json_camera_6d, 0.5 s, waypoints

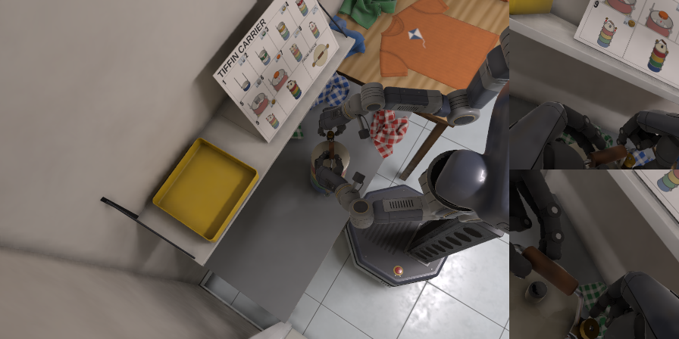R 263 -125 1323, 14 34 93, -99 4 13, 16, tips 15 25 124, 15 69 126, 7 43 73, -10 41 64, -22 39 59. L 252 -41 1247, 27 -66 70, 96 18 -20, 15, tips 15 -32 125, 24 -62 126, 6 -61 125, -10 -40 64, -21 -39 59. Base. Camera 1484, -13 -34 -93
{"right": {"position": [0.263, -0.125, 1.323], "rotation": [-0.006, 0.941, -0.340, -0.990, 0.042, 0.133], "gripper": 0.016, "thumb": [0.015, 0.025, 0.124], "index": [0.015, 0.069, 0.126], "middle": [0.007, 0.043, 0.073], "ring": [-0.010, 0.041, 0.064], "little": [-0.022, 0.039, 0.059]}, "left": {"position": [0.252, -0.041, 1.247], "rotation": [-0.004, -0.731, -0.682, 0.963, 0.182, -0.200], "gripper": 0.015, "thumb": [0.015, -0.032, 0.125], "index": [0.024, -0.062, 0.126], "middle": [0.006, -0.061, 0.125], "ring": [-0.010, -0.040, 0.064], "little": [-0.021, -0.039, 0.059]}, "base": [0.000, 0.000, 0.000]}

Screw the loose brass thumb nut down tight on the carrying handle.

{"right": {"position": [0.263, -0.125, 1.323], "rotation": [0.665, 0.667, -0.335, -0.735, 0.664, -0.138], "gripper": 0.016, "thumb": [0.015, 0.025, 0.124], "index": [0.015, 0.068, 0.125], "middle": [0.007, 0.043, 0.074], "ring": [-0.010, 0.041, 0.066], "little": [-0.021, 0.039, 0.059]}, "left": {"position": [0.252, -0.042, 1.247], "rotation": [-0.004, -0.731, -0.682, 0.963, 0.182, -0.200], "gripper": 0.013, "thumb": [0.015, -0.033, 0.124], "index": [0.024, -0.061, 0.126], "middle": [0.007, -0.060, 0.125], "ring": [-0.010, -0.040, 0.065], "little": [-0.021, -0.039, 0.058]}, "base": [0.000, 0.000, 0.000]}
